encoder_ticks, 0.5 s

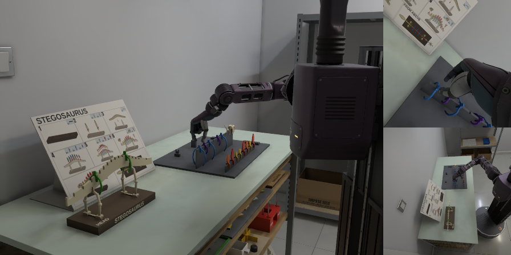R joints 118 106 -123 120 54 -61 48, 372 -447 121, 0 1 -100, 91 -41 0, 8, tips 13 25 105, 13 54 105, 6 36 62, -8 34 55, -18 33 50. Torso joints 666. Base. Camera 342 908 474, 4 -97 -22, -100 -4 0
3386,3257,645,3419,2661,1353,2592,8,13,25,105,13,54,105,6,36,62,-8,34,55,-18,33,50,666,0,0,2048

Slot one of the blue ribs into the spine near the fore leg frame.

3371,3250,609,3409,2628,1395,2621,8,12,25,105,12,55,105,6,36,63,-8,34,55,-18,33,50,666,0,0,2048
